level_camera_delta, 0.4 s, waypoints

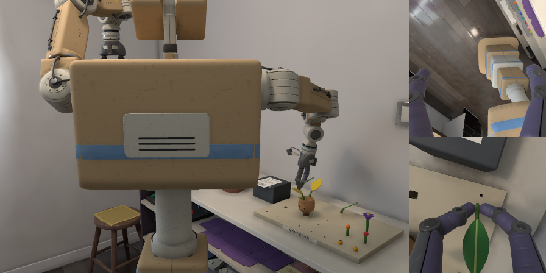R 393 485 1346, -11 98 16, 64 -5 77, 5, tips 0 -11 146, 0 10 147. L -333 60 1270, 0 100 0, 100 0 0, 126, tips 0 75 146, 0 -74 147. Base. Camera 565, 0 20 98, 100 1 0

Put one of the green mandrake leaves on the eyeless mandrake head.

R490478469498419484495t500504498i500494497 L499500501500500500500 B500500500
